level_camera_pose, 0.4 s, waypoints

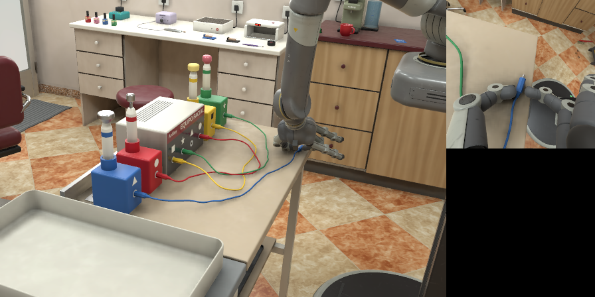R 275 640 1401, 25 76 60, 96 -14 -23, 14, tips 0 -20 158, 30 122 159, 0 18 160, -30 125 157. Camera 651, 2 42 91, 100 -5 0
R569660600525576560596486477014t500500500i500500500m500500500r500500500

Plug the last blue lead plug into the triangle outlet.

R569661600525576560596487477006t500503500i500503497m500497501r500499501
